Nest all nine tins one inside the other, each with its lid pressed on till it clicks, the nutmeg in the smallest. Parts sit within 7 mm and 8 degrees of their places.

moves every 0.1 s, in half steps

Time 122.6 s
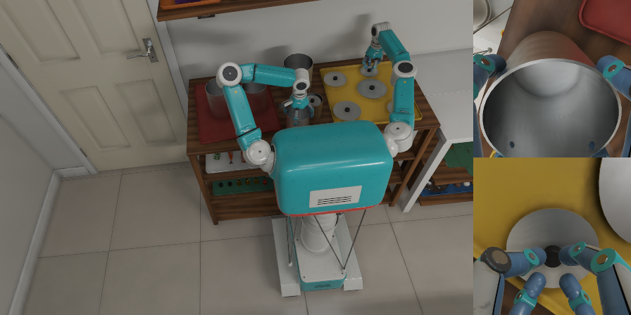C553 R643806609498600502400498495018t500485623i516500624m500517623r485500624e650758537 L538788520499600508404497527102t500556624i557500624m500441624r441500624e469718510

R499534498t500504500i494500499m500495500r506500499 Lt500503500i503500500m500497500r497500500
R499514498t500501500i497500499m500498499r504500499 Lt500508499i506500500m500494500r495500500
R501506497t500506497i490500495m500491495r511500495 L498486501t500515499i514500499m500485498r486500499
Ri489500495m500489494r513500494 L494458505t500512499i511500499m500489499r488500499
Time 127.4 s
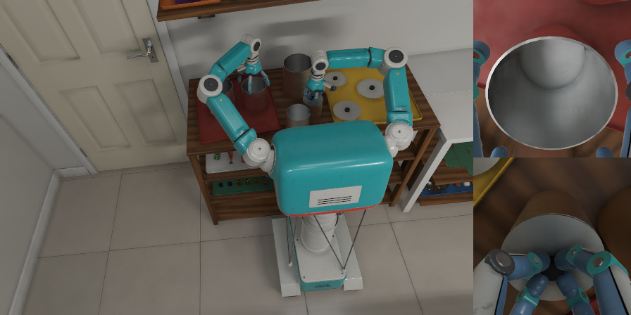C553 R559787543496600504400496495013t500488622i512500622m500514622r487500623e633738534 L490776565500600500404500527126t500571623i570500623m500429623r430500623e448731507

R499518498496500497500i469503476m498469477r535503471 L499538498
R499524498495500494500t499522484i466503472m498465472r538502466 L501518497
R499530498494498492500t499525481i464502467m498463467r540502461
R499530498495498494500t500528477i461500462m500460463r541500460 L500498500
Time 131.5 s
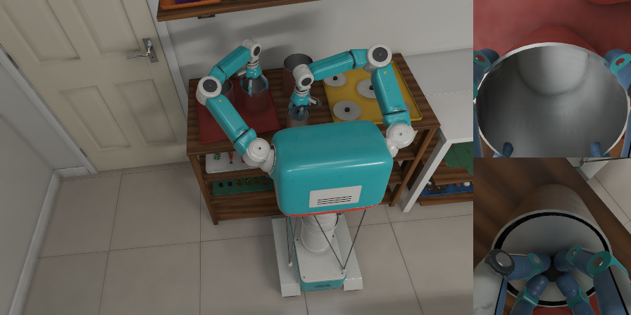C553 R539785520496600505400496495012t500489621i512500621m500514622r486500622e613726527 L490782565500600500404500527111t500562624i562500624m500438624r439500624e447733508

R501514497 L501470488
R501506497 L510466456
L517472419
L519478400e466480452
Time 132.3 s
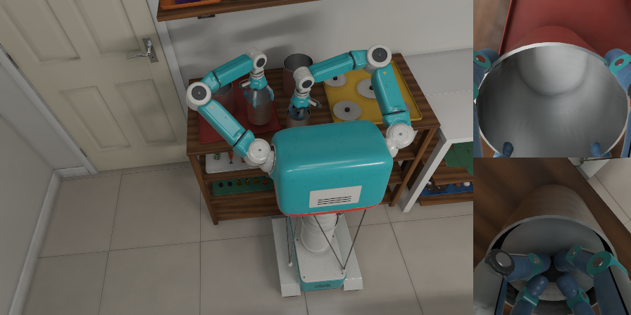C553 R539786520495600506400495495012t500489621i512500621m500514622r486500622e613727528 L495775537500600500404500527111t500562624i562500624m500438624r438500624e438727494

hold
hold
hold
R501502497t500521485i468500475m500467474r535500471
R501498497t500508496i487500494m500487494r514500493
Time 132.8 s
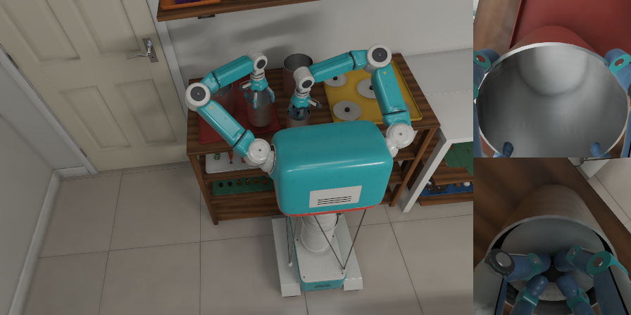C553 R539786520495600506400495495012t500489621i512500621m500514622r486500623e613727528 L496774535500600500404500527111t500562624i562500624m500438624r438500624e437727494

Rt500499500i501500500m500501500r499500500
Rt500498500i502500500m500502500r498500500 L502492499
Rt500497499i503500499m500503499r498500499 L513470500
R502494499t500497499i503500499m500503499r497500499 L527442501
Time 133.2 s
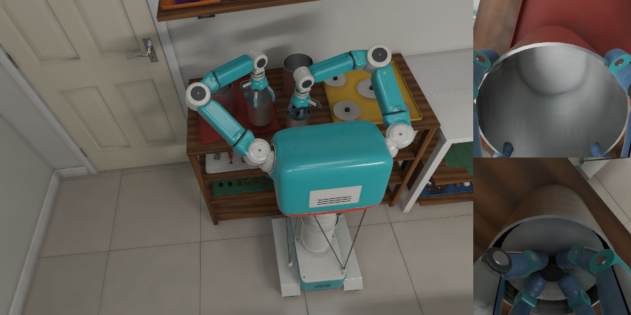C553 R539786520495600506400496494018t500486622i514500622m500517622r483500623e613727528 L497772536500600500404500527111t500562624i562500624m500438624r438500624e438726494

R509470500t500489501i512500501m500510501r490500500 L540418501
R523448502m500509501r490500500 L548406504e551458514
R556456507m500506501r493500501 L557408504
R586476515499500498500 L567420506
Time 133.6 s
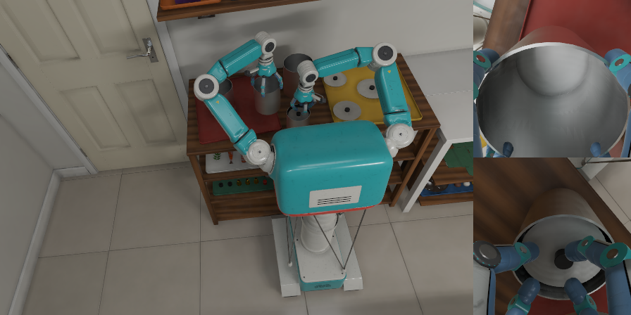C553 R545779521495600506400496494036t500476622i524500623m500525623r475500623e620724527 L507754536500600500404500527111t500562624i562500624m500438624r438500624e449718497

R602496518m500501500e597502505 L586450508
R603506518499500498500t500499501e601506499 L599478509
R605510517499500498500e604514495 L606492510
R603514518e604522491 L606496510
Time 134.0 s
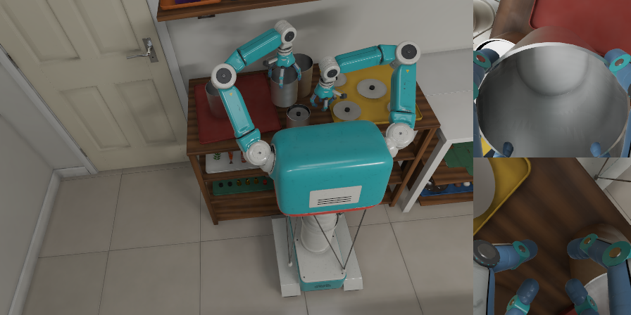C553 R565780524496600505400496494038t500474623i526500623m500526623r474500623e642726527 L524748538500600500404500527111t500562624i562500624m500438624r438500624e467713504

R603516518499500498500e601524484 L606498510
R603516516e599526475 L608498509
R603516516498500496500e597524466 L608496509
R602518518 L602504510
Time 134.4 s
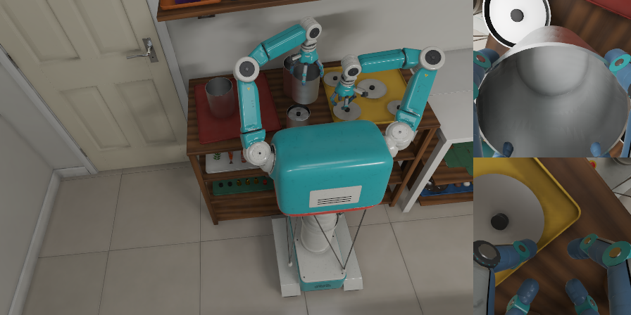C553 R591784528497600504400498494039t500474623i526500623m500526623r474500623e664732521 L551748541500600500404500527111t500562624i562500624m500438624r438500624e489712509

R602518518497500499500 L574536507e566516513
R602516518 L544572504e524520518
R601516517499500498500 L517594499e495526522
R601518517 L504600498e483530526
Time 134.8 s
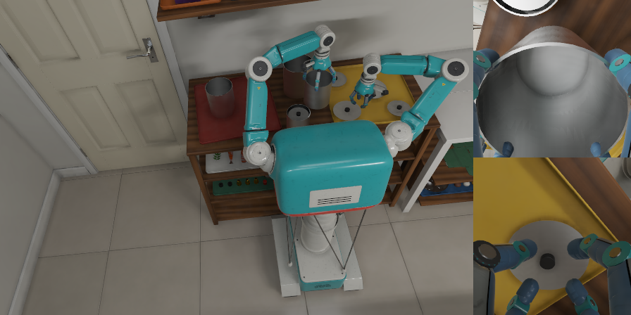C553 R613789532498600502400498494039t500474623i526500623m500526623r474500623e683738508 L562761542500600500404500527111t500562624i562500624m500438624r438500624e497717512

R601518517498500496500 L499598498e483532526
R602516518 L498586496e488528521
R602516518 L498562496
R603518518499500498500 L501534497
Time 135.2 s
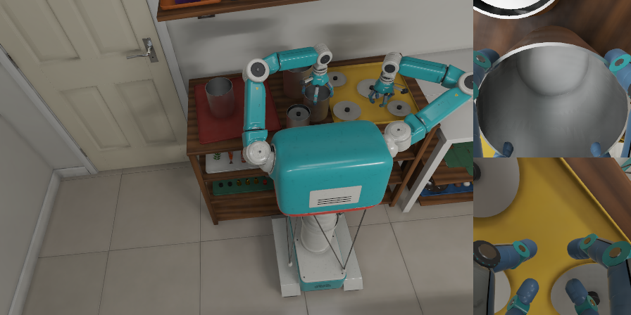C553 R633793535499600502400499494039t500474623i526500623m500526623r474500623e695743493 L562779542500600500404500527111t500562624i562500624m500438624r438500624e495723517

R601518517 L499514498
R598516516499500498500
R584514514
R563510512499500498500
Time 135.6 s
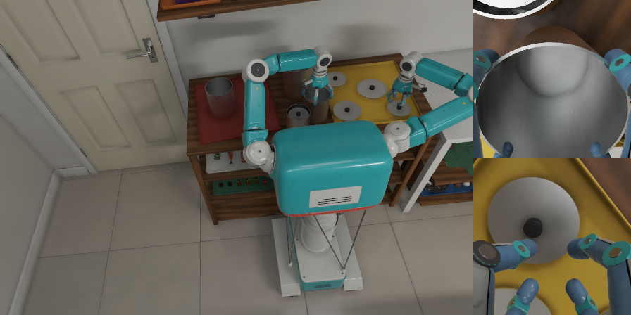C553 R657797539499600501400499495039t500474623i526500623m500526623r474500623e700745481 L562782542500600500404500527111t500562624i562500624m500438624r438500624e494724518

R534504506 L499498498
hold
hold
hold
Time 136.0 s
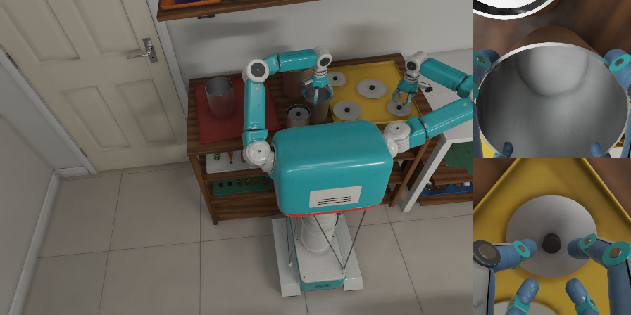C553 R661798540500600500400500495039t500474623i526500623m500526623r474500623e700746479 L562782542500600500404500527111t500562624i562500624m500438624r438500624e494724518

hold
hold
R497496499
hold
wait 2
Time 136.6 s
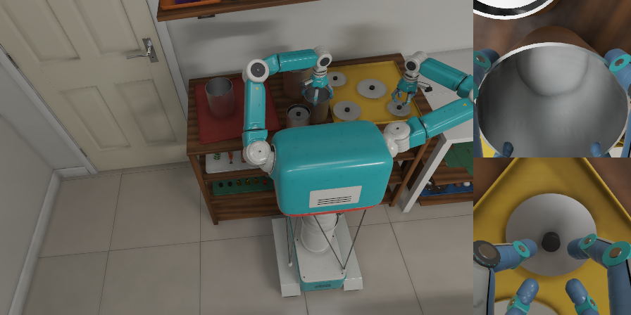C553 R661798540500600500400500495039t500474623i526500623m500526623r474500623e700746479 L562782542500600500404500527111t500562624i562500624m500438624r438500624e494724518

R502524499502500504500t500509499i492500500m500492500r509500499 L499500498t500480502i468500501m500532501r532500501
R504552498503500505500t500513499i489500500m500489500r513500499 L499502498t500499500i500500501m500500501r500500501
R505556497t500512500i488500500m500488500r513500500 Lt500502500i501500500m500499500r499500500
R502542499t500503499i495500498m500495498r505500498 Lt500502500i502500500m500498500r498500500
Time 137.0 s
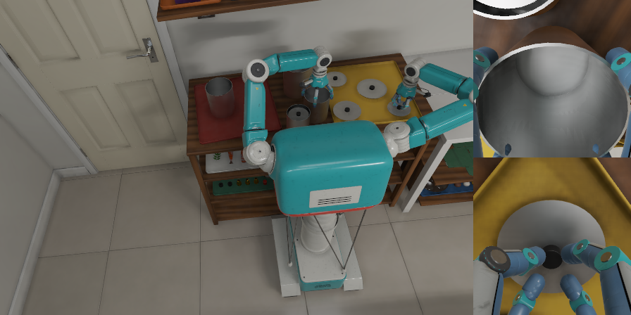C553 R661807540498600501400498495020t500485623i518500623m500518623r484500623e701747478 L562783542500600500404500527115t500564624i564500624m500435624r436500624e494724518

R499522498t500513493i479500489m500479489r520500489 Lt500503500i503500500m500497500r497500500
Rt500503499i497500499m500496499r504500499 L499494498t500509499i508500499m500492499r493500500
Rt500515493i481500490m500480490r521500489 L493468499t500512497i512500497m500487496r488500498
Rt500525483i467500475m500467475r534500474 L479442503i509500497m500491497r491500497
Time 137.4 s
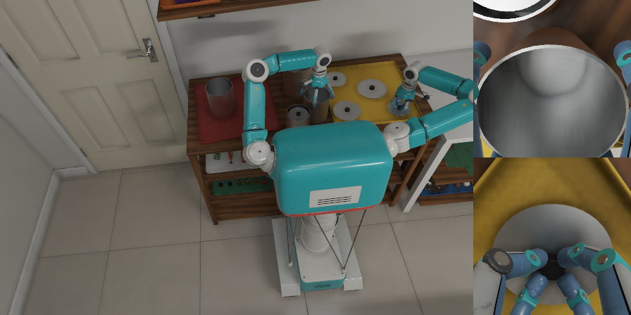C553 R661809540498600502400498495016t500486623i515500622m500515622r486500623e701747479 L561781542500600500404500527126t500572623i572500623m500428623r428500623e494723517

Rt500532475i460500463m500460462r541500461 L449442509e457478485
L417456512m500499499e430482482
R498500496500500500500t500529476i461500464r539500462 L397470515e415492483
R499498498m500460463r539500463 L393480517r499500500e413500484
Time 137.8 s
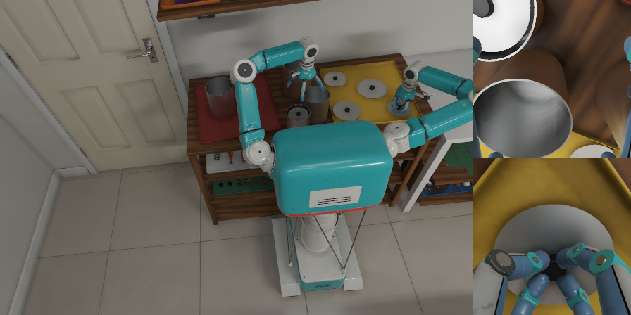C553 R661810540498600502400498495014t500488622i514500622m500515622r488500622e701747478 L545771545500600500404500527126t500577621i576500621m500423621r424500621e480720514

R499486498t500529477r538500464 L393484517e415504480
R492472497 L393486517e421508478
R467454491t500529476i461500463m500460462r539500462 L392486515e424510474
R437446488 L392486515e429510471
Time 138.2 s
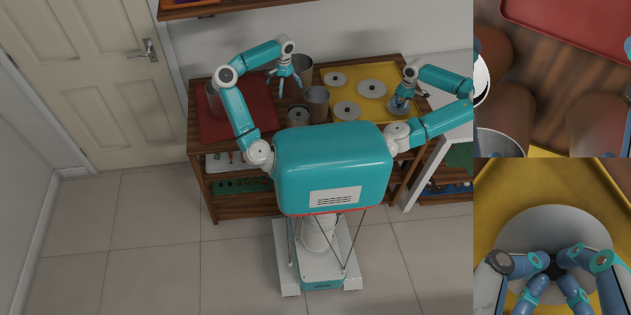C553 R658805539498600502400498495013t500488622i514500622m500515622r488500622e701746479 L522768549500600500404500527126t500577621i577500621m500423621r423500621e462721509

R417446484 L390486516e435512469
R407450482 L391486518e441514468
R406452483e470478558 L393484517
R406454483e462474564 L394484515
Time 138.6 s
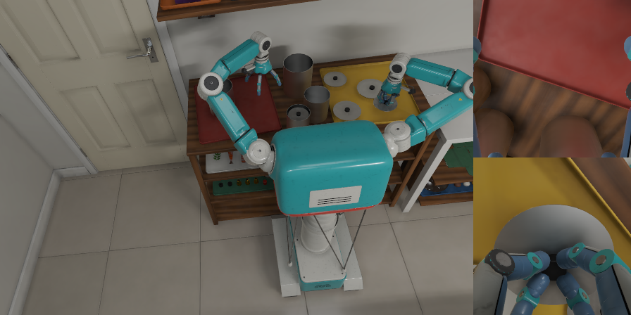C553 R639794536498600502400498495013t500488622i514500622m500515622r488500622e696743490 L498766553500600500404500527126t500577621i577500621m500423621r423500621e448724502

R405454481 L392486515
R405456481500502500500 L393486517
R405454481 L393486517
R405452481500500500500 L392486515
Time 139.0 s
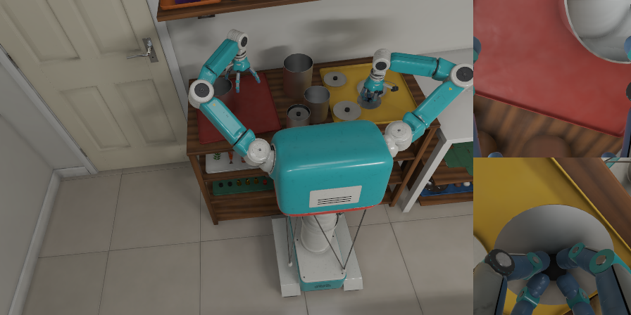C553 R618785533498600502400498495013t500488622i514500622m500515622r488500622e685738505 L475763557500600500404500527126t500577621i577500621m500423621r423500621e440728497

R406454483e425462557 L392484515e482508484
R404456483e419460549 L397486515e488506488
R400462481e413464545 L413486512e493506494
R399470479e408470543 L432490510
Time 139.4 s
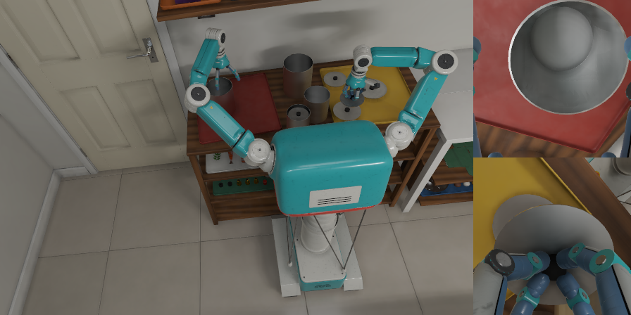C553 R599776530499600502400499495013t500488622i514500622m500515622r488500622e668730517 L455761561500600500404500527126t500577621i577500621m500423621r423500621e436730495

R398478480e404470536 L462492504
R398486480e402476531 L489496501
R398494480500500500500e399482525
R396496481e396484518
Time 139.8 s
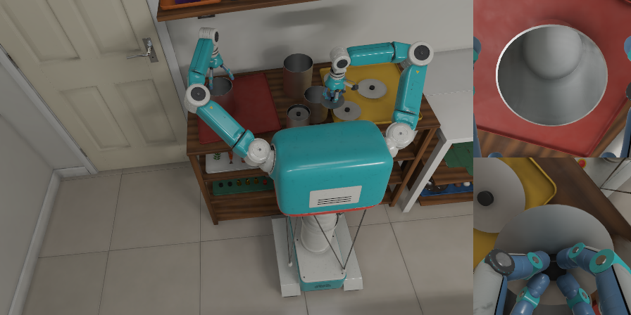C553 R574773526499600501400499495013t500488622i514500622m500515622r488500622e646724524 L448760562500600500404500527126t500577621i577500621m500423621r423500621e436730495

R396498481e396486509
R396498481e395492503
R398498480e396494496
R400500481 L499496498
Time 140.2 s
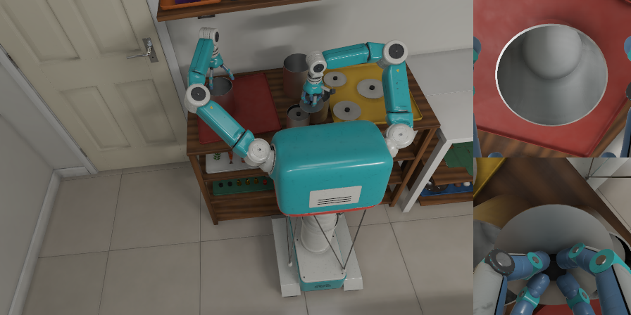C553 R551773522499600501400499495013t500488622i514500622m500515622r488500622e623722525 L448761562500600500404500527126t500577621i577500621m500423621r423500621e436730495

R423516483
R453530489500500500500
R480522496
hold
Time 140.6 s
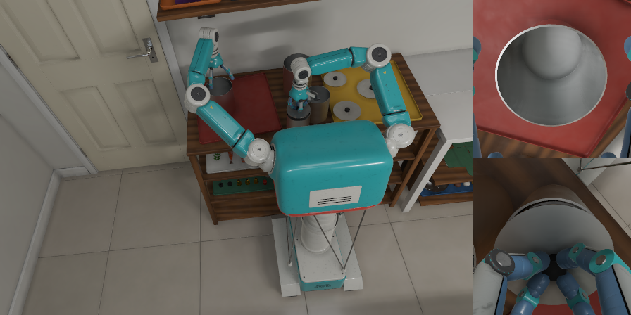C553 R539778521499600501400499495013t500488622i514500622m500515622r488500622e611724525 L448761562500600500404500527126t500577621i577500621m500423621r423500621e436730495

hold
hold
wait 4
R502498499m501460461r539501463
hold
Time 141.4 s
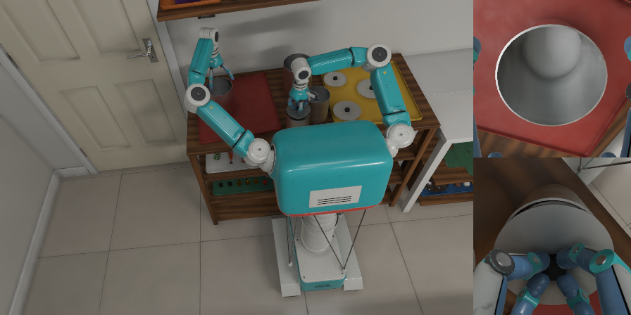C553 R539778521499600501400499495013t500488622i514500622m500515622r488500622e611724525 L448760562500600500404500527126t500577621i577500621m500423621r423500621e436730495

hold
R501496497
R501502497501500502500 L501508497
R503514496503500505500 L501528497
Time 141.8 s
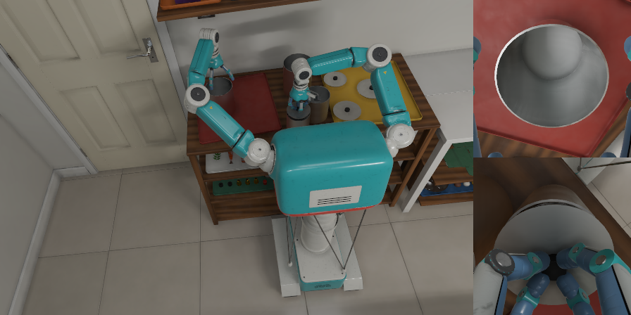C553 R539779520498600502400498495013t500488622i514500622m500515622r488500622e612724525 L448762562500600500404500527126t500577621i577500621m500423621r423500621e436730495

R504522498503500505500 L501550497
R502520499 L502564499
R500516500 L501560497
R499516498498500496500 L499544498
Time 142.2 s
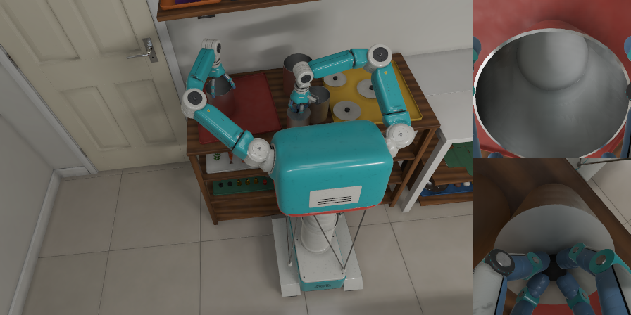C553 R540782521496600503400496495013t500488622i514500622m500515622r488500622e613726527 L448775562500600500404500527126t500577621i577500621m500423621r423500621e432735493

R499520498496500495500 L499524498
R499528498495500494500t500529477i461501464m501460462r539501463e486510502
R499532498
R499532498 L500498500
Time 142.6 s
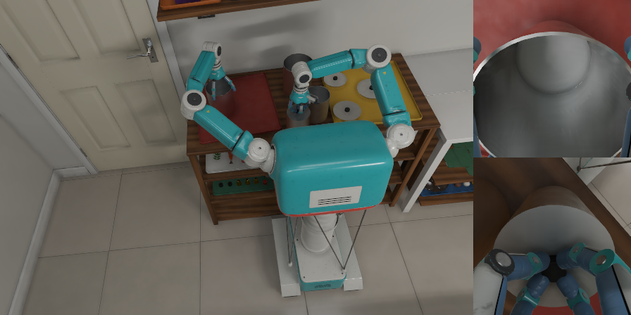C553 R539783521498600501400498496013t500488622i514500621m500514621r488500621e612726527 L448777562500600500404500527126t500577621i577500621m500423621r423500621e431736493

R499524498
R499508498
R499498498
R501488497
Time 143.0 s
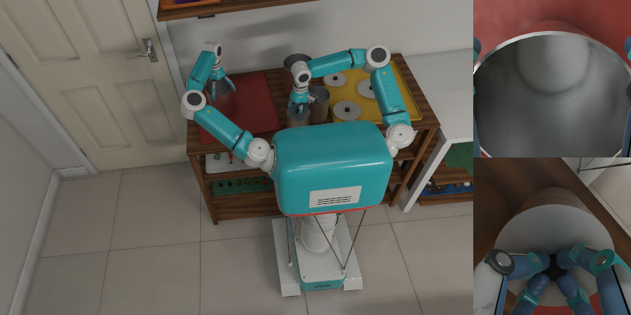C553 R539782521499600500400499495013t500488622i514500622m500514622r488500622e612726527 L448778562500600500404500527126t500577621i577500621m500423621r423500621e431736493

R501474497
R499452498
R499430498502500499500
R499406498e496464473
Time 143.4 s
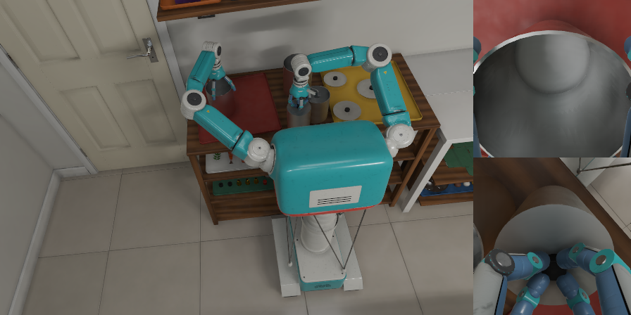C553 R539772521500600500400500495013t500488622i514500622m500515622r488500622e611723525 L448777562500600500404500527126t500577621i577500621m500423621r423500621e431736493

R499390498e495458467
R501384497e491460467
R509390505e495466471
R524404518e505472478
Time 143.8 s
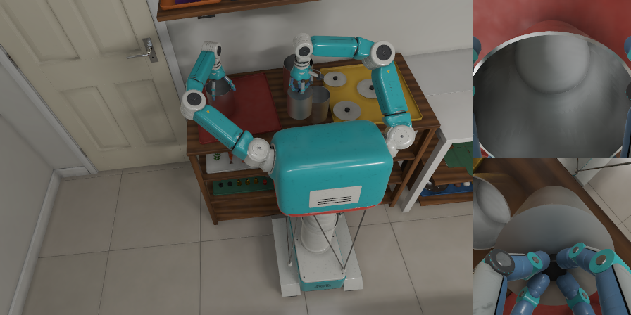C553 R540751521500600500400500495013t500488622i514500622m500515622r488500622e610715518 L448777562500600500404500527126t500577621i577500621m500423621r423500621e431736493

R544430537e525484493
R567466557e552500513
R578490567e564512523
R577498565e561512518
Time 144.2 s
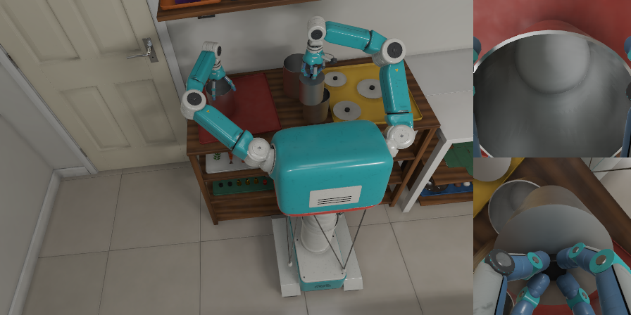C553 R555743534499600500400499495013t500488622i514500622m500515622r488500622e620714519 L448778562500600500404500527126t500577621i577500621m500423621r423500621e431736493

R561498551t500529476i460500462r539500462e551500505
R542500533e537494498
R524500518e522498499
R510498506e507502501
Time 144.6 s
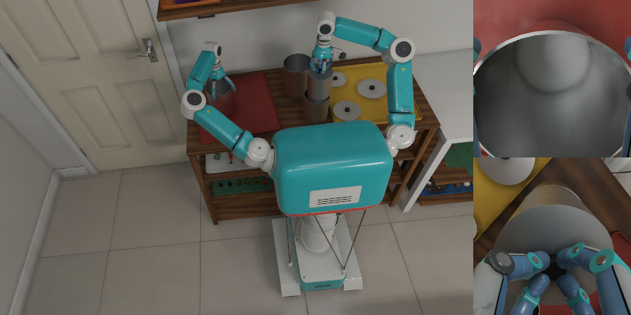C553 R564744541499600500400499495013t500488622i514500622m500515622r488500622e628715520 L448777562500600500404500527126t500577621i577500621m500423621r423500621e431736493

hold
hold
hold
hold
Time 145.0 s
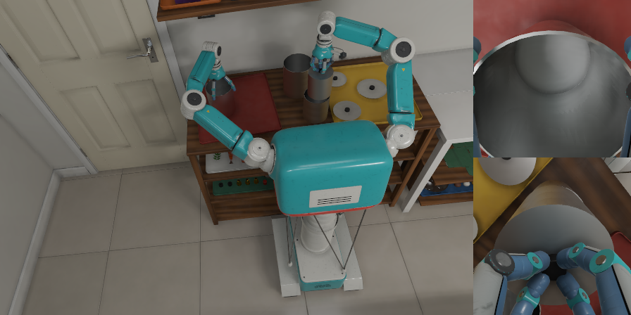C553 R564744541500600500400500495013t500488622i514500622m500515622r488500622e629715520 L448777562500600500404500527126t500577621i577500621m500423621r423500621e431736493

R495502498502500504500 Lt500494502i496500502m500503502r505500502
R491510500503500507500 L501498497t500487502i488500502m500511502r513500502
R496514500 Lm500511502
R499516498 L499498498t500494502i495500502m500505502r504500502
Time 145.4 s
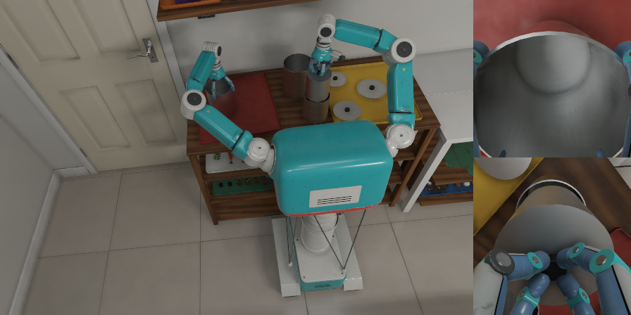C553 R563748542497600502400497495013t500488622i514500622m500515622r488500622e630716521 L448778562500600500404500527126t500570622i571500622m500429622r430500622e431736493

R501516497 Lt500485505i474500506m500525506r525500506
R501512497 Lt500468505i449500503m500550503r550500503
R501506497 Lt500459503i437500496m500563497r563500496
L499498498t500459502
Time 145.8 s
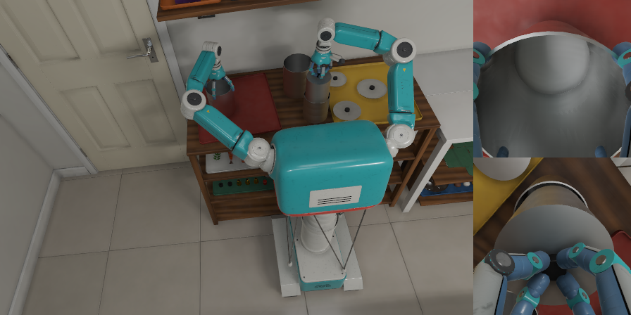C553 R563751542497600502400497495013t500488622i514500622m500515622r488500622e631718522 L448777562500600500404500527124t500568624i569500623m500431623r432500624e431736493

L499490498t500459502i438500496
L501478497
L501462497
L501456497
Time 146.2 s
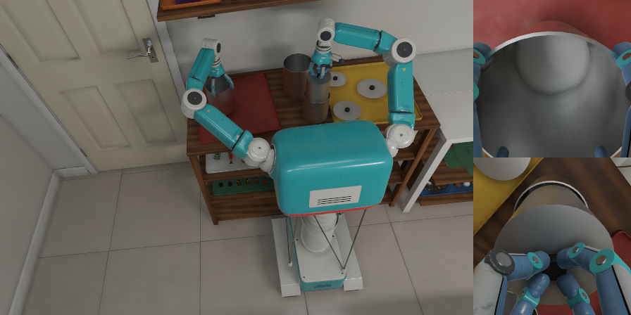C553 R563751542497600502400497495013t500488622i514500622m500515622r488500622e631718522 L448773562500600500404500527124t500568624i569500623m500431623r432500624e432735493

L501470497
R499494498 L501486497
hold
hold
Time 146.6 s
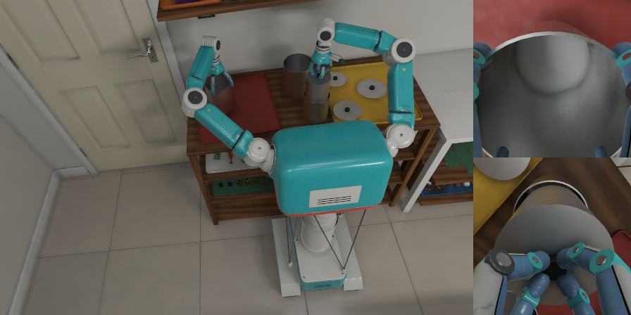C553 R562751542497600502400497495013t500488622i514500622m500515622r488500622e631718522 L448770562500600500404500527124t500568624i569500623m500431623r432500624e433734494

R501498497 L505494496
R501518497 L526496481e499488489
R500542500e511512508 L552496465
R502562499e513520514 L574494450
